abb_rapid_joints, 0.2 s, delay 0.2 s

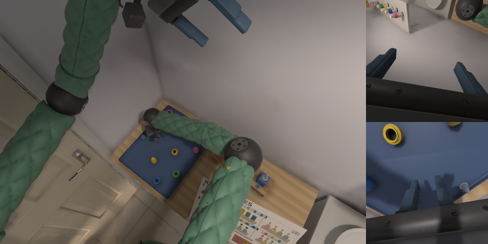R joints 83 20 -113 86 -97 64 -145, 791 7 91, 0 0 -100, -57 82 0, 30. L joints 91 -6 -35 87 -95 97 -115, 659 -281 913, 0 -75 -67, 42 61 -68, 110. Torso joints 922. Base. Camera 335 -315 1169, 46 17 -87, 25 -97 -6
T_ROB_R: MoveAbsJ [82.7,19.9,-113.3,86.2,-96.5,63.9,-145.0], vmax, fine, tool0;
T_ROB_R: g_MoveTo 29.7;
T_ROB_L: MoveAbsJ [91.0,-5.8,-34.8,86.5,-94.8,96.7,-114.6], vmax, fine, tool0;
T_ROB_L: g_MoveTo 110.0;
Set_torso [922.4];
Set_base [0.0,0.0,0.0];

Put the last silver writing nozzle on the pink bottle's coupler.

T_ROB_R: MoveAbsJ [80.2,10.8,-112.5,78.1,-96.0,64.3,-156.8], vmax, fine, tool0;
T_ROB_L: MoveAbsJ [91.0,-6.0,-34.9,86.4,-94.8,96.6,-114.6], vmax, fine, tool0;
Set_base [0.0,0.1,0.0];
